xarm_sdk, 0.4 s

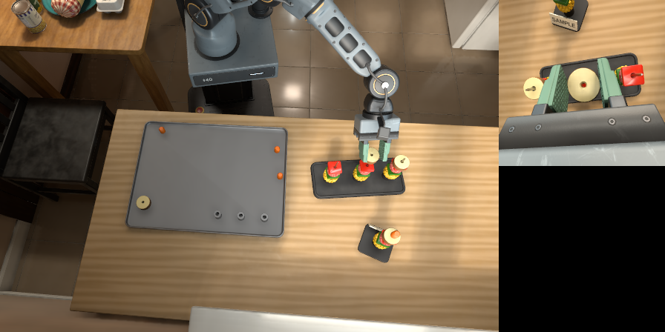R 583 375 1040, 70 -5 -71, -8 -100 0, 38. Camera 882 50 1865, -35 1 -94, 12 99 -4
arm.set_servo_cartesian([583.0, 375.5, 1039.5, -179.9, -44.6, -4.5])
arm.set_gripper_position(346)

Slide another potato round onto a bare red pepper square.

arm.set_servo_cartesian([585.9, 384.2, 1025.9, -180.0, -45.1, -4.1])
arm.set_gripper_position(290)
